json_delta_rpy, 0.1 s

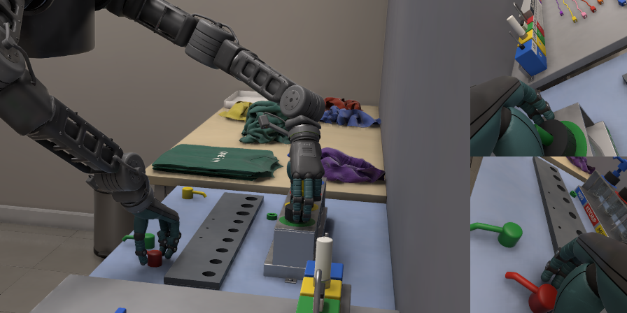R 317 -191 22, 0 0 -100, 50 87 0, 43, tips 15 18 124, 24 76 125, 6 76 126, -10 40 66. L 599 -134 128, 0 0 -100, -26 97 0, 59, tips 15 -10 124, 24 -84 126, 6 -84 125, -10 -40 66. Base. Camera 712 -1510 559, -17 96 -23, 98 19 4

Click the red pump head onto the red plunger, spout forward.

{"left": {"position": {"x": -0.4, "y": 0.4, "z": -0.5}, "rotation": {"roll": 0.1, "pitch": 0.0, "yaw": 6.2}}}
